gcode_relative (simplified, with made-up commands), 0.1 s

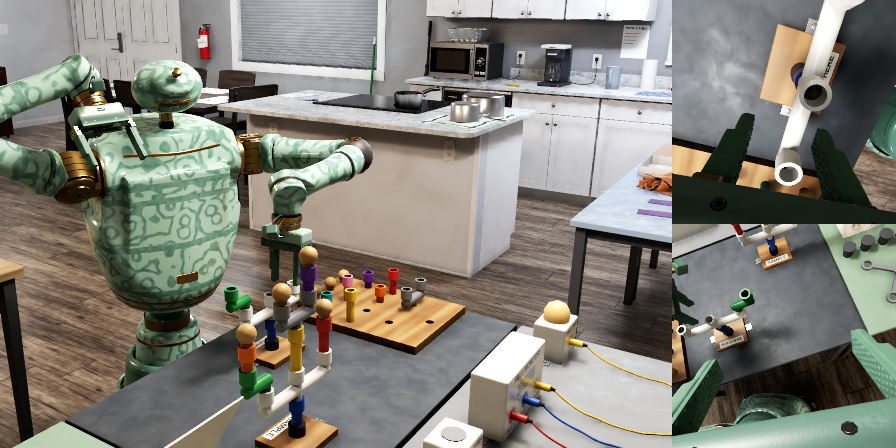R 291 -204 459, 60 15 -78, 23 -97 -1, 110. L 453 110 167, 2 -4 -100, -92 -39 0, 50. Base. Camera 1771 -721 781, -77 57 -30, 59 81 1

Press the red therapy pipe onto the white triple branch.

T2 G91 G1 X-4.6 Y23.1 Z-1.9 A0.1 B0.0 C0.4 S50.4
